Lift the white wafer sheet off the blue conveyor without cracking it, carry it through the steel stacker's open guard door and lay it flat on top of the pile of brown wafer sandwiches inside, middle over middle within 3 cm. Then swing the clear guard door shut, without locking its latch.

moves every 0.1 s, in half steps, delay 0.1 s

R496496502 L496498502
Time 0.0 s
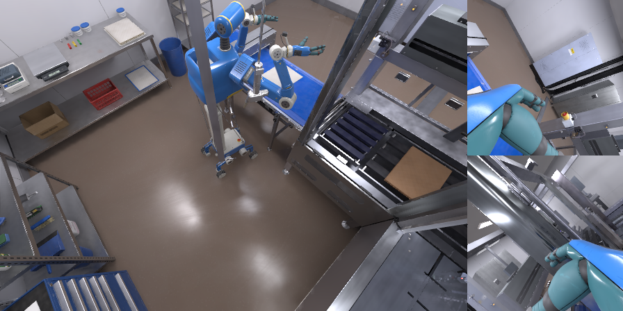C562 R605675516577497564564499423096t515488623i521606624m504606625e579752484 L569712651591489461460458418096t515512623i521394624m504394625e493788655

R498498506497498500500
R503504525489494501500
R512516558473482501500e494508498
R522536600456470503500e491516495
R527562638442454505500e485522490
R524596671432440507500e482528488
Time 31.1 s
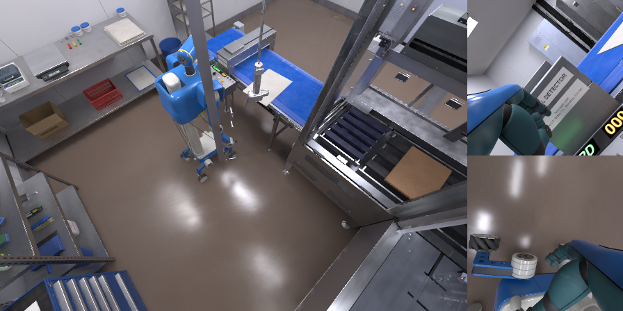C562 R458978526472568568480565427096t515488623i521606624m504606625e447852500 L437852712529586543428549451012t521456581i522419629m504439620e356849620

L574486395544546535500m500497503e488496506
L577486398542546534500i500499500m500497503e497496516
L579488402542548534500e505494529
L578490404543550532500
L574494405543548532500
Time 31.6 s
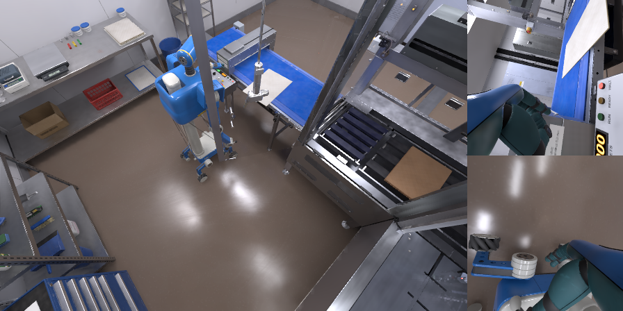C562 R458978526472568568480565427096t515488623i521606624m504606625e447852500 L455849688524574562406533497016t521456581i522417629m504434625e354848621

L573498407544548531500
L570504407544550531500
L566508412543550530500
L562514414544548531500e544490551
L559518417544546531500e553492546
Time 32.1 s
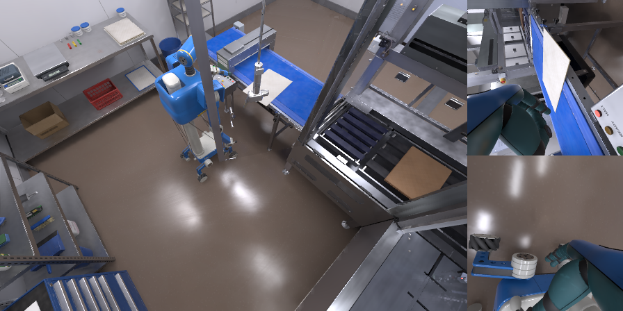C562 R458978526472568568480565427096t515488623i521606624m504606625e447852500 L475849665536555575411497545016t521456581i522417629m504434625e361845635

L557522417544546531500e556490542
L551526421544548531500e557486544
L546530424547546531500
L542536429547546531500
L541536433549544529500
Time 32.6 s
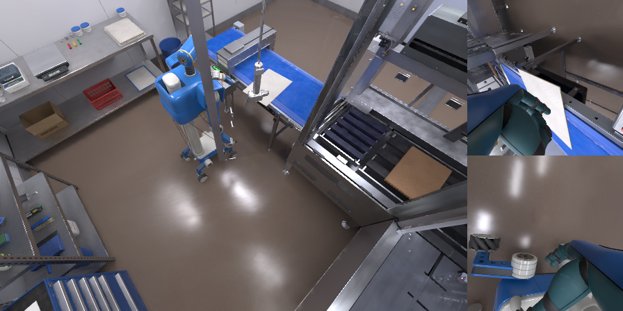C562 R458978526472568568480565427096t515488623i521606624m504606625e447852500 L487854649551539577435459564016t521456581i522417629m504434625e371843643

L536542439547544531500
L534546445550542530500
L531550453550542530500
L530552460552540532500
L529552464550540533500
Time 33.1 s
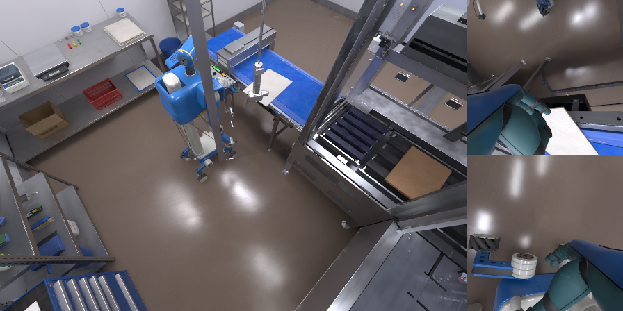C562 R458978526472568568480565427096t515488623i521606624m504606625e447852500 L497864635568524569471422556016t521456581i522417629m504434625e387840649

L528552469550538533500
L526552475552538532500
L525554479553538533500e564484490
L519542487543530527500
L509522495523516516500
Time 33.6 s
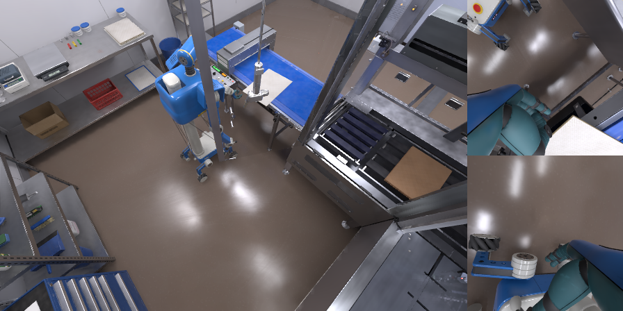C562 R458978526472568568480565427096t515488623i521606624m504606625e447852500 L505879627583519552511402516016t521456581i522417629m504434625e405835649

L501504498
L497498500
L497496500500500500500
Li499493499
Li499500500
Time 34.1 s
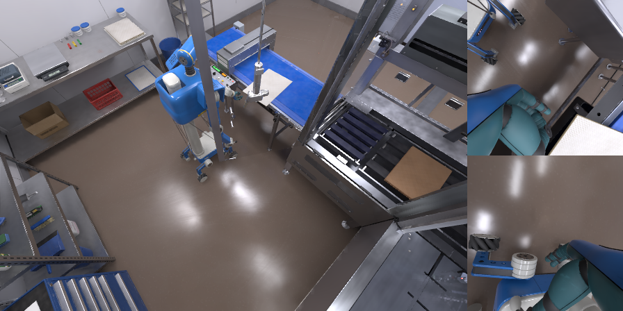C562 R458978526472568568480565427096t515488623i521606624m504606625e447852500 L506880627585519550517402510016t521456581i522417629m504434625e406834649

Li500501500
hold
hold
Li500498500
hold
hold
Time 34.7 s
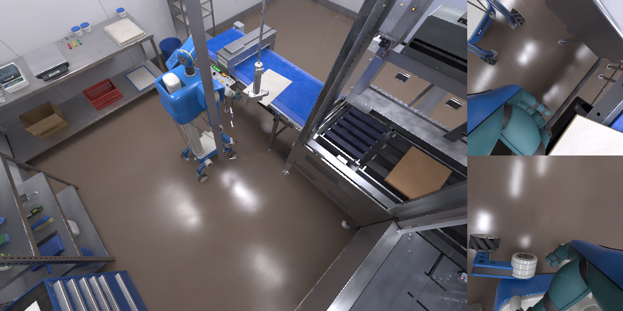C562 R458978526472568568480565427096t515488623i521606624m504606625e447852500 L506880627585519550517402510015t521456581i522418629m504434625e407834649

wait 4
L497498500
hold
hold
Li500493499
Li500512500
Li501517500
Li500517500
Li500508499
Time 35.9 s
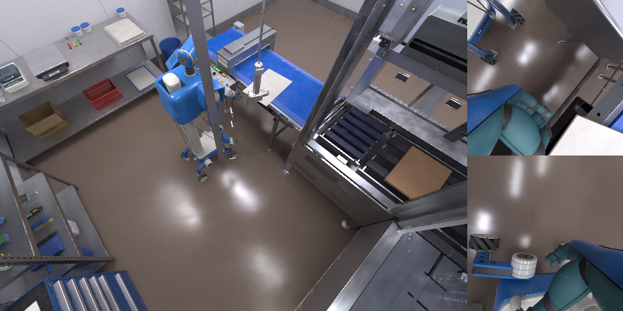C562 R458978526472568568480565427096t515488623i521606624m504606625e447852500 L506880627585519550517402510010t521456581i522428629m504434625e406834649

Li500504499
Li500505499
Li499507498
Li499507498
hold
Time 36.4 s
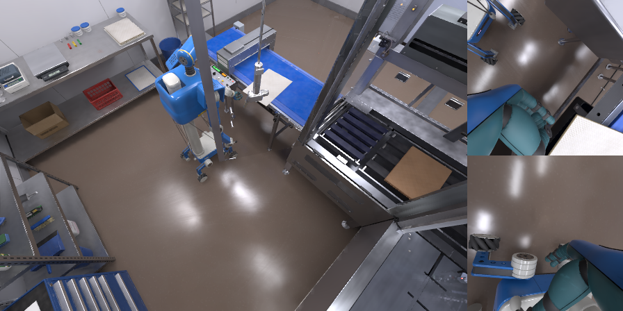C562 R458978526472568568480565427096t515488623i521606624m504606625e447852500 L506880627585519550517402510003t521456581i521442627m504434625e406834649

Li500505498
Li500504498
Li500504498
Li500493501
Li500493501
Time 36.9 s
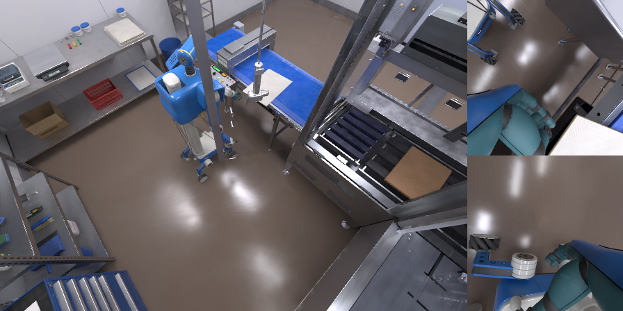C562 R458978526472568568480565427096t515488623i521606624m504606625e447852500 L506880627585519550517402510001t521456581i521447624m504434625e406834649

Li500493500
Li500493500
Li500492500
hold
hold
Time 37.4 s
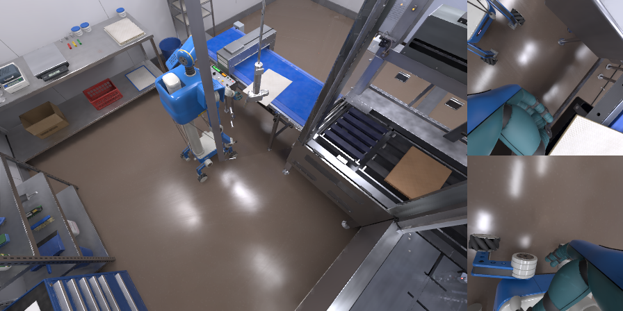C562 R458978526472568568480565427096t515488623i521606624m504606625e447852500 L506880627585519550517402510007t521456581i521435625m504434625e406834649

hold
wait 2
L515508510
L531518520
L540516524
L535506520
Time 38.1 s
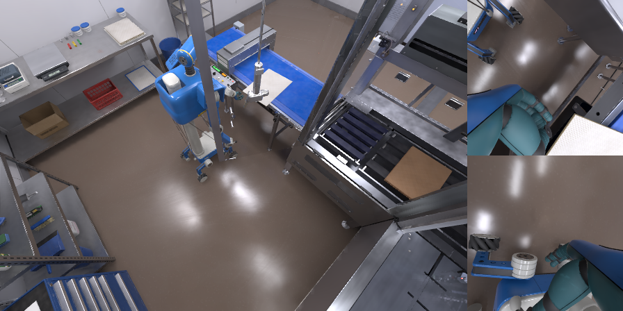C562 R458978526472568568480565427096t515488623i521606624m504606625e447852500 L510883629585519550516402510007t521456581i521434625m504434625e408834648

L533498519
L532496521
L536496522
L538496523
L538496523
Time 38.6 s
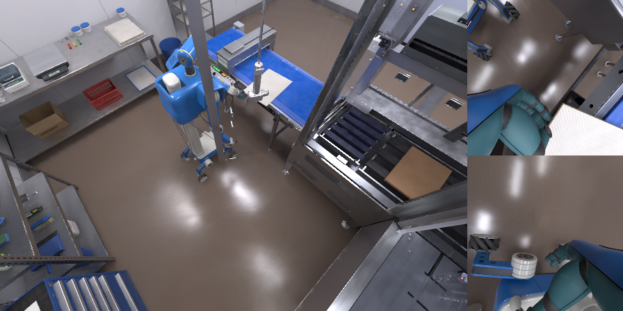C562 R458978526472568568480565427096t515488623i521606624m504606625e447852500 L518883635585519550516402510008t521456581i521434625m504434625e414832648

L538498523
L536498522
L535496520
L527496517
L520496511
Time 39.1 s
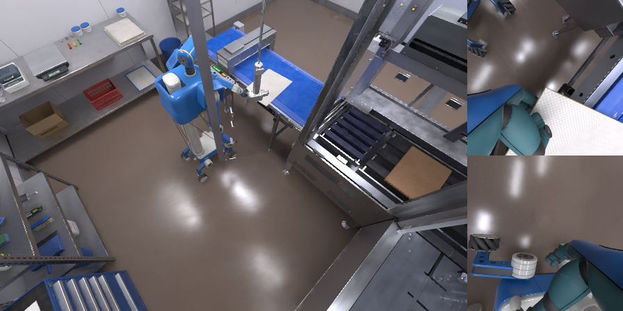C562 R458978526472568568480565427096t515488623i521606624m504606625e447852500 L527883640585519550517402509007t521456581i521434625m504434625e420828646

L508498506
hold
L499496502
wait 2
L502496501501500496500
L503494503505500491500
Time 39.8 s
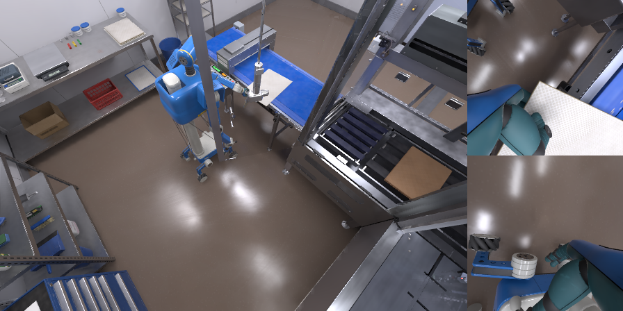C562 R458978526472568568480565427096t515488623i521606624m504606625e447852500 L530883641585519550517402510007t521456581i521434625m504434625e422827646

L500494503508500483500
L496494499511500480500
L494494498511500480500
L494492498510500485500
L496490499509500486500
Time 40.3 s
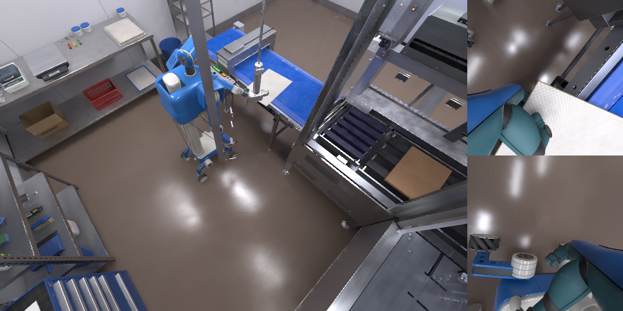C562 R458978526472568568480565427096t515488623i521606624m504606625e447852500 L530882641586505551504400503008t521456581i521434625m504434625e420830644

L496490499507500488500m499501500
L496490499506500489500m499501499
L496488499505500491500i500501500
L497482500i500502501m500502499
L497476500501500496500i500503501m501503499
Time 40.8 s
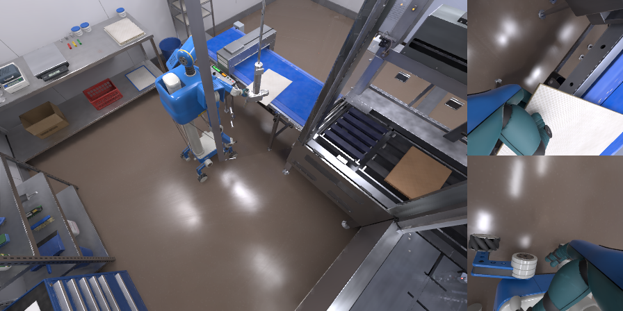C562 R458978526472568568480565427096t515488623i521606624m504606625e447852500 L529880641586496551496400498009t521456581i521433625m503433625e418831644

L497470500501500496500i500505500m501505499
L497466500i500506499m501506499
L498456499i499506498m501507498
L499446502i499502498m501508497
L499440502500500500500
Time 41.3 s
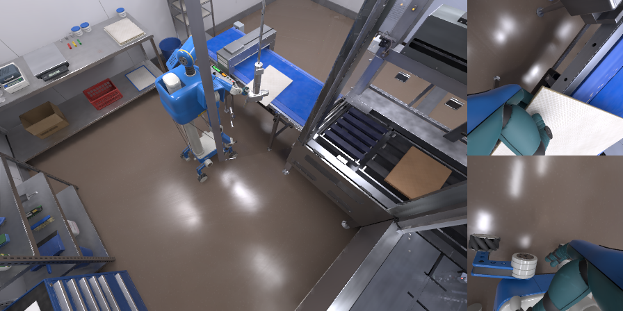C562 R458978526472568568480565427096t515488623i521606624m504606625e447852500 L529872641586494551494400497008t521457581i521436626m505433626e418829647

L497440500499500502500
L498438499499500502500i501498501m498499500
L499440502499500502500m497499500
L499450502i502499501m497499500
L497462500i501503500m498503500
